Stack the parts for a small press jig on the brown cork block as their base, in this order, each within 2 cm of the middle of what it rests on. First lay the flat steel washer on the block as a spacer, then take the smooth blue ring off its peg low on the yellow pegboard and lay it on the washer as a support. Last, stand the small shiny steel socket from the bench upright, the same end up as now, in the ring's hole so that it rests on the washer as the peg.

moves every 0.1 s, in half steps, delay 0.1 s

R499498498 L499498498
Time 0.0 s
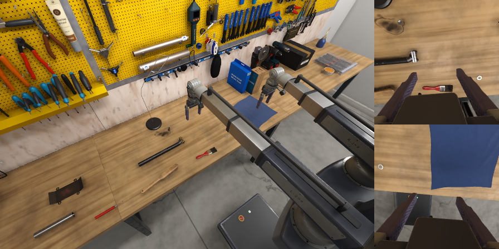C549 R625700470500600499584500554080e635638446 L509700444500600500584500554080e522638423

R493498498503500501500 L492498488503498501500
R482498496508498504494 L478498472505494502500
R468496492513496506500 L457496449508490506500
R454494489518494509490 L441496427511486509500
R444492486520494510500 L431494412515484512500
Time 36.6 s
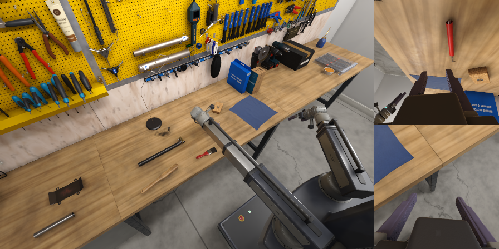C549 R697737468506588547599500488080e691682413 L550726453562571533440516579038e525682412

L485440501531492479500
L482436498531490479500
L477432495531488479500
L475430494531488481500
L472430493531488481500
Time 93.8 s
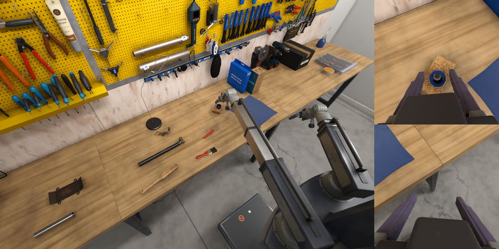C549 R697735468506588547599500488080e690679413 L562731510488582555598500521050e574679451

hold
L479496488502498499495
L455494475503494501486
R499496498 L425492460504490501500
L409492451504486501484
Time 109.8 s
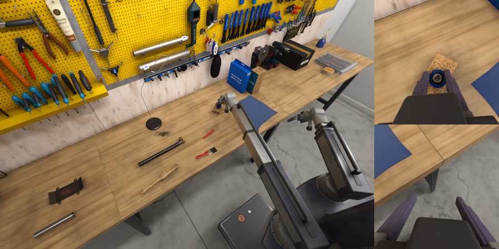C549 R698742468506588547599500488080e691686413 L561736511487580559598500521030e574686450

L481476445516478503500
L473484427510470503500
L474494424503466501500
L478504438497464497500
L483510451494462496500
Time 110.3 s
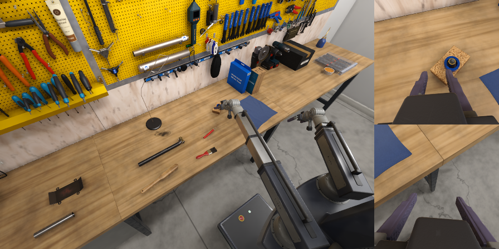C549 R698742468506588547599500488080e691686413 L555733494470575559589499546036e579686432

L486510460492462496500
L488508464495462498500
L486504465497462497500
L484500465498460501500
L484496465499460503500
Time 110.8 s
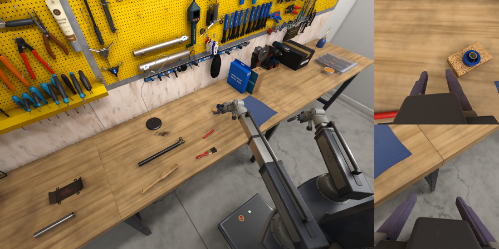C549 R698742468506588547599500488080e691686413 L551735485454578543568500573036e584686433

L486494465501460502500
L484494465503462501500
L484496465503462501500
R497498499 L484500465499462498500
L484504465499462496500
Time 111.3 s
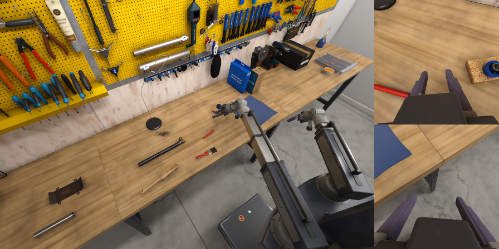C549 R698742468506588547599500488080e691686413 L548734477442576528543499590036e587686434

L484506465498460494500
L486506465498460494500
L488504464499462496500
L488500464499462498500
L489498463500462500500
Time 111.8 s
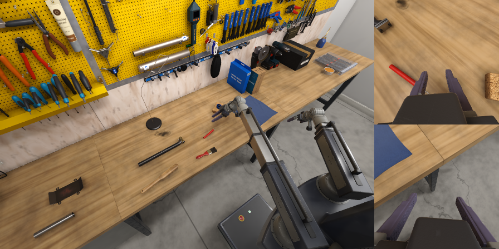C549 R697742468506588547599500488080e690686413 L544736468439579504506499600036e586686440

L489500463500460500500
L489500463499460498500
L486502465501460497500
L485504463502462495500
L487506462502462495500
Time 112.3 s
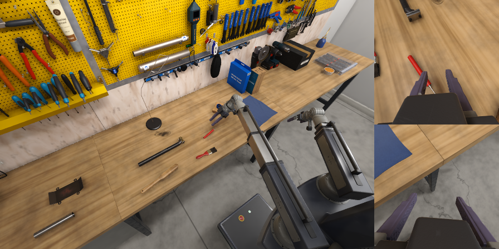C549 R697742468506588547599500488080e690686413 L541736460441580486475499597036e583686443

L488504464501462496500
L488504464501460496500
L489502463501460497500
L491500467501464497500
L491498469499468498500
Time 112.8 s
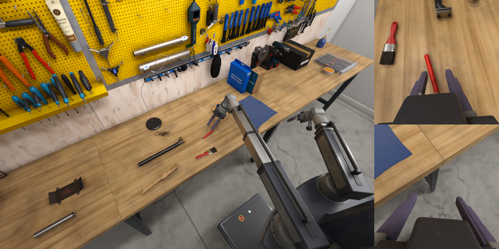C549 R697742468506588547599500488080e690686413 L538738450453582467441499581036e573686446

L493498475499474498500
L498498482500480500500
L498498488500486500500
hold
hold
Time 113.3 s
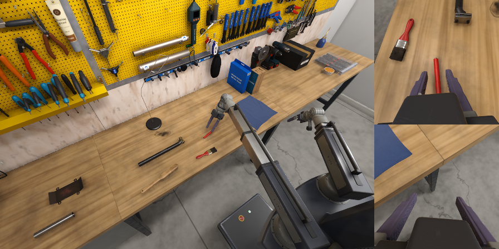C549 R697742468506588547599500488080e690686413 L537738446460582460429500570036e568686447

hold
R499502498 L500502500
R499516498e500518500 L500514500e501518502
R499532498e500534500 L499532498e500534500
R500546500e501544504 L499548498e497544497
R500552500e501548504 L499552498e497548497
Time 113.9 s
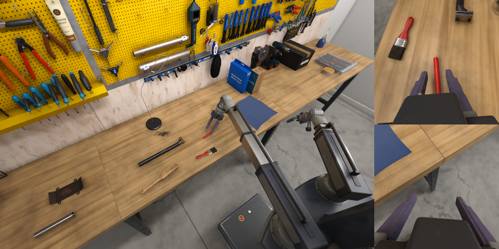C549 R697746468506588547599500488080e691692413 L537742446459582460429500571036e568692447

R500548500e501548502 L500546500e500548500
R499534498e499538496 L500534500e501538504
R499516498e499520496 L499516498e501520502
hold
hold
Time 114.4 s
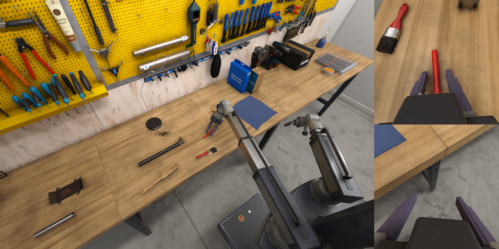C549 R698755468506588547599500488080e691700413 L537751446459582460429500571036e569700447

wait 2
L500498500500500500488
L500498500500502500464
hold
L499498498
hold
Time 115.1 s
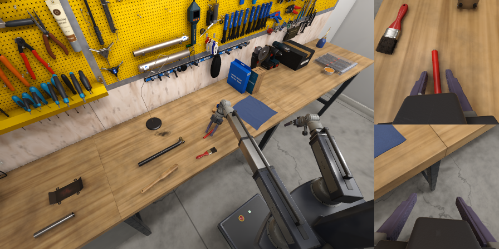C549 R698755468506588547599500488080e691700413 L537751446459582460430500571030e569700447

hold
hold
hold
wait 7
R499494498 L499494498
R499480498e500484500 L499480498e499484503
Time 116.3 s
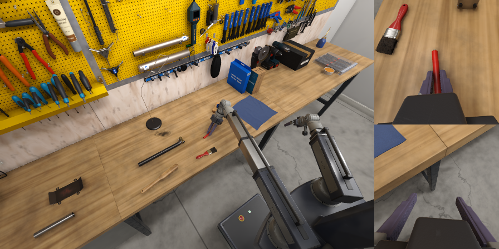C549 R697755468506588547599500488080e691699413 L537751446459582460430500571013e569699446

R499462498e499466498 L499462498e499466503
R499448498e499454496 L499448498e499454504
R499442498e500452494 L500442500e502452506
R500442500e501452496 L500442500e502452506
R500450500e501454502 L499450498e499454503
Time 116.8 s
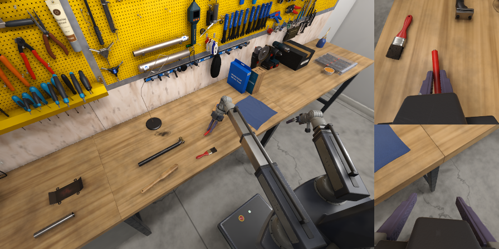C549 R697745468506588548599500488080e690691413 L537741446458581459430500571013e569691447

R499466498e499466504 L499466498e496466499
R499484498
hold
hold
hold
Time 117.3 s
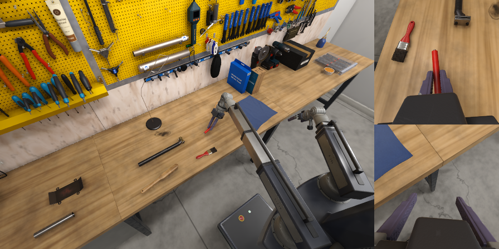C549 R698740468506588547599500488080e691684413 L537736446459582460430500571013e569684447

hold
L482498485
L462498469
L439498447499502498500
L426498433
L418498423500504500500
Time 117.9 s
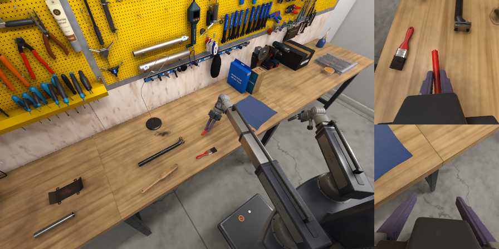C549 R698740468506588547599500488080e691684413 L528736439459582460430501572013e559684438

L418496423
L418496423500504500500
L417498425500504500500
L416498423
L418496423500502500500
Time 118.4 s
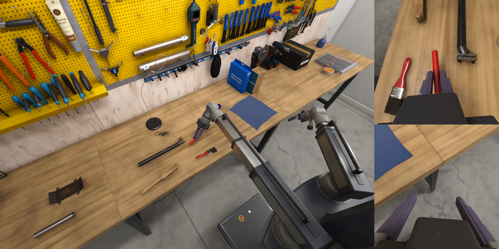C549 R698739468506588547599500488080e691684413 L507736420458582461433501574013e542684420

L418496423500504500500
L419498426
L419496426500502500500
L419496425501502502500
L419496425501504502500
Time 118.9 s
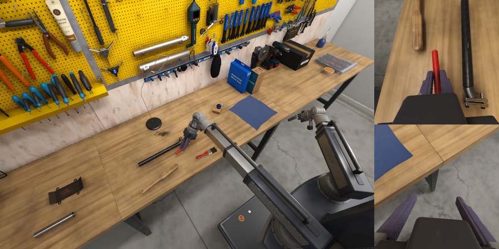C549 R698739468506588547599500488080e691684413 L485736401457582462434501575013e525684402

L418498423500504500500
L419498425
L419496425500502500500
L419496426500504500500
L419496425
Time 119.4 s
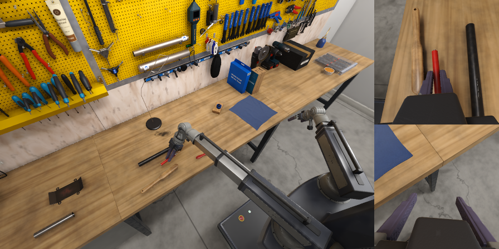C549 R697739468506588547599500488080e691684413 L464736382456582463436501577013e507684385

L419496425500504500500
L419496425
L419496425501502502500
L417498425501502502500
L419498425500504500500
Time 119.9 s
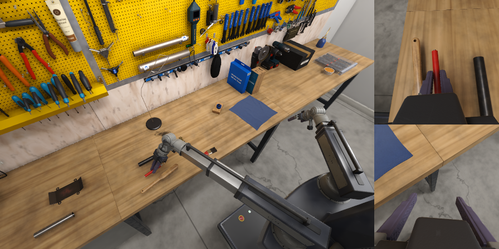C549 R697739468506588547599500488080e691684413 L443736363455582464438500579013e490684369

L419498425
L419496425500504500500
L419496425
L419496425500502500500
L417496425500502500500
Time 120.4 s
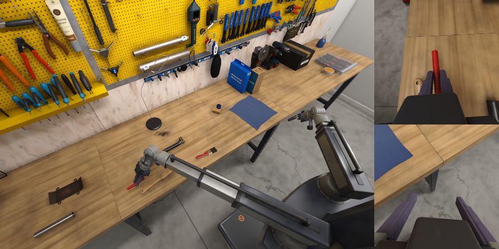C549 R697739468506588547599500488080e691684413 L421736344454582466441501580013e470684353

L419496425500504500500
L421496424
L421496426501504502500
L420496428
L426496435500502500500
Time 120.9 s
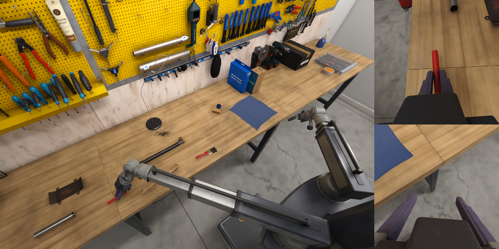C549 R697739468506588547599500488080e691684413 L402736327453582467443500582013e455684340

L437498441500502500500
L454496453
L469496466
L485496482
hold
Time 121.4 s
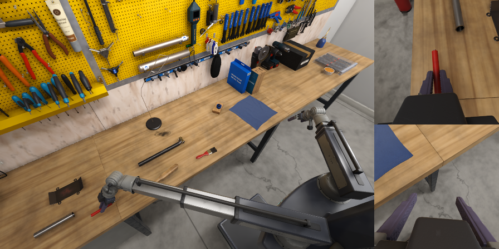C549 R697739468506588547599500488080e691684413 L387736313453582468444500583013e441684328

hold
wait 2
R500500500 L501498502
R500508500e500510500 L501508502e501510502
R500526500e500526500 L500524500e500526500
R500542500e501540502 L502542499e499540498
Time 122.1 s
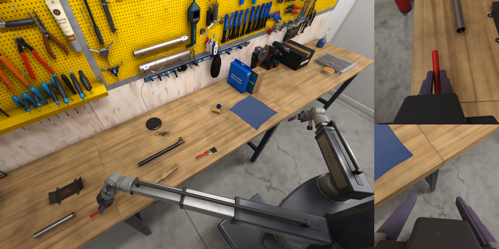C549 R697741468506588547599500488080e690685413 L386737313453582468444500583013e440685327

R501552502e501548504 L502550499e497548499
R503554501e502548506 L500552500e497548499
R502548499e500548500 L500546500e498548501
R500536500e499538496 L500534500e503538501
R500516500 L503514501
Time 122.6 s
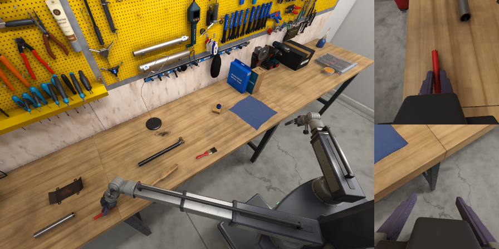C549 R697754468506588547599500488080e691698413 L386750313453582468444500583013e440698327

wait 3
L500498500
hold
hold
R502502499 L502500499
R502504499 L502502499
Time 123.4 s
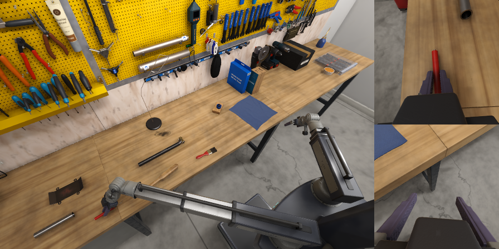C549 R697754468506588547599500488080e691699413 L386750313453582468444500583013e440699327

R500506500 L500504500
R500506500 L500504500
R500506500 L500504500
R500496500e500498500 L500498500e500498500
hold
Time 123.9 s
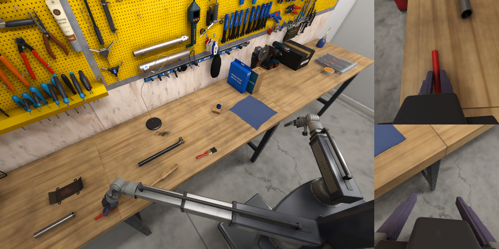C549 R698755468506588547599500488080e691700413 L386751313452582467444500583013e441700327

hold
hold
hold
L502498499500500500527
hold
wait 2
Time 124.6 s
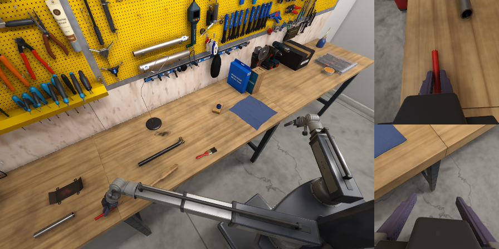C549 R697755468506588547599500488080e691700413 L386751312452582468444500583020e441700327

hold
hold
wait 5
L501498502
L501498504
hold
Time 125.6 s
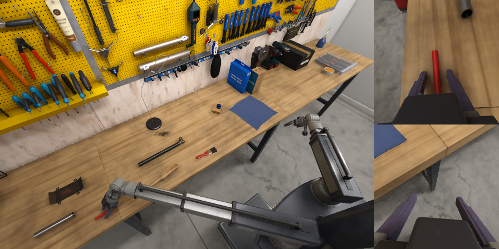C549 R697755468506588547599500488080e691700413 L386751313453582468444500583040e441700327

L503498501
hold
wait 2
R500496500 L500494500
R500486500e500486500 L500484500e500486500
R500468500e500470500 L500468500e500470500
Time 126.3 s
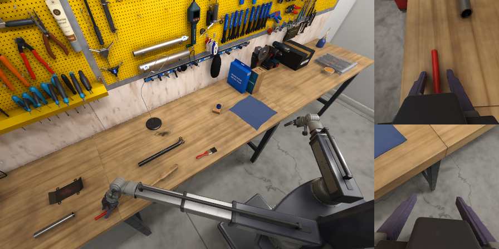C549 R697754468506588547599500488080e690699413 L387751313453582468444500583040e441699327

R502452499e501458497 L502450499e503458501
R502440499e500452494 L502438499e508452504
R503440501e500452494 L502438499e506452504
R501442502e499454496 L500440500e503454503
R500444500e499454498 L501444502e501454502
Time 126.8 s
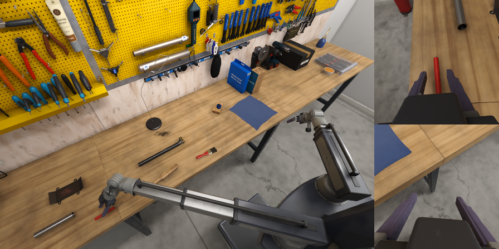C549 R697741468506587548599500488080e690687413 L387737313451581467444500583040e442687328

R500446500e499454498 L501446502e501454502
R500452500e501454504 L500452500e497454499
R500466500e501462508 L500464500e494462496
hold
hold
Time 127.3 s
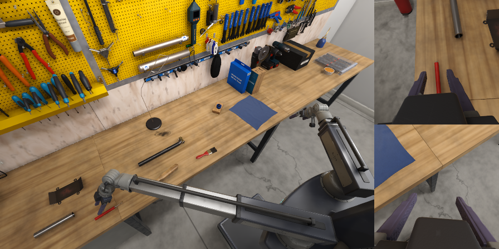C549 R697732468506588547599500488080e690677413 L387728313452582468444500583040e441677327

hold
hold
L502498499
hold
hold
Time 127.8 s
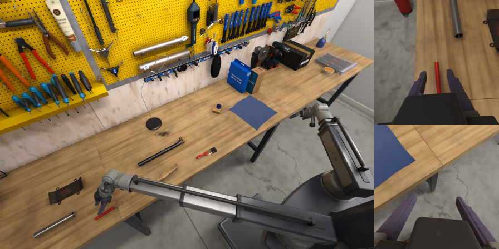C549 R697732468506588547599500488080e690677413 L387728313453582468444500583040e441677327

hold
hold
hold
hold
hold
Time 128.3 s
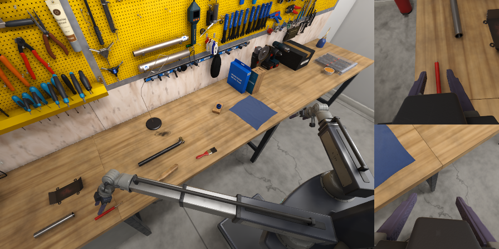C549 R697732468506588547599500488080e690677413 L387728313453582468444500583040e441677327

done
